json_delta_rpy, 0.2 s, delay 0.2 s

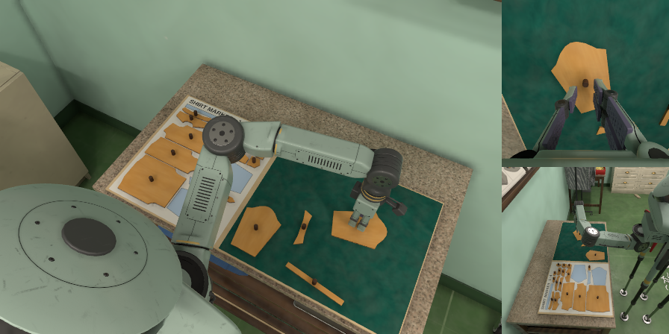R 682 -208 65, 0 0 -100, -100 -7 0, 28. Base. Camera 136 -262 1042, 44 34 -84, 59 -81 -2

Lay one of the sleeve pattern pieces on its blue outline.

{}
